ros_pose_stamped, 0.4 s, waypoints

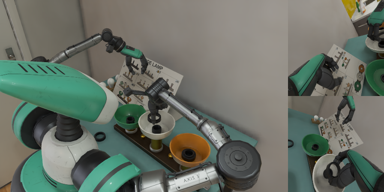R 410 -1 210, 0 0 -100, 77 63 0, 48, tips 15 13 124, 24 76 125, 7 77 125, -10 42 56, -22 42 51. L 539 229 274, 10 -10 -99, -70 70 -15, 27, tips 15 -25 125, 21 -68 125, 4 -67 125, -13 -68 122, -27 -71 109. Base. Camera -137 -504 823, 57 59 -57, 71 -70 -1
right_pose: {position: {x: 0.4098, y: -0.0011, z: 0.2096}, orientation: {x: 0.428, y: 0.904, z: -0.002, w: 0.000}}
right_gripper: {position: 0.0483}
right_thumb: {thumb_x: 0.0151, thumb_y: 0.0132, thumb_z: 0.1245}
right_index: {index_x: 0.0240, index_y: 0.0760, index_z: 0.1251}
right_middle: {middle_x: 0.0066, middle_y: 0.0770, middle_z: 0.1253}
right_ring: {ring_x: -0.0104, ring_y: 0.0422, ring_z: 0.0558}
right_little: {little_x: -0.0220, little_y: 0.0419, little_z: 0.0507}
left_pose: {position: {x: 0.5391, y: 0.2285, z: 0.2736}, orientation: {x: -0.379, y: 0.922, z: -0.067, w: 0.028}}
left_gripper: {position: 0.0273}
left_thumb: {thumb_x: 0.0152, thumb_y: -0.0254, thumb_z: 0.1245}
left_index: {index_x: 0.0208, index_y: -0.0679, index_z: 0.1254}
left_middle: {middle_x: 0.0040, middle_y: -0.0674, middle_z: 0.1252}
left_ring: {ring_x: -0.0126, ring_y: -0.0683, ring_z: 0.1218}
left_little: {little_x: -0.0273, little_y: -0.0707, little_z: 0.1091}
base: {forward: 0.0000, left: 0.0000, turn_left: 0.000}

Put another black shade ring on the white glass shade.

right_pose: {position: {x: 0.4169, y: -0.0082, z: 0.1836}, orientation: {x: 0.382, y: 0.924, z: -0.003, w: 0.000}}
right_gripper: {position: 0.0338}
right_thumb: {thumb_x: 0.0159, thumb_y: 0.0258, thumb_z: 0.1234}
right_index: {index_x: 0.0234, index_y: 0.0702, index_z: 0.1242}
right_middle: {middle_x: 0.0065, middle_y: 0.0710, middle_z: 0.1242}
right_ring: {ring_x: -0.0107, ring_y: 0.0424, ring_z: 0.0556}
right_little: {little_x: -0.0216, little_y: 0.0419, little_z: 0.0506}
left_pose: {position: {x: 0.5386, y: 0.2290, z: 0.2732}, orientation: {x: -0.379, y: 0.923, z: -0.068, w: 0.028}}
left_gripper: {position: 0.0271}
left_thumb: {thumb_x: 0.0153, thumb_y: -0.0253, thumb_z: 0.1244}
left_index: {index_x: 0.0208, index_y: -0.0686, index_z: 0.1254}
left_middle: {middle_x: 0.0035, middle_y: -0.0675, middle_z: 0.1254}
left_ring: {ring_x: -0.0126, ring_y: -0.0689, ring_z: 0.1216}
left_little: {little_x: -0.0273, little_y: -0.0714, little_z: 0.1091}
base: {forward: 0.0000, left: -0.0004, turn_left: 0.000}
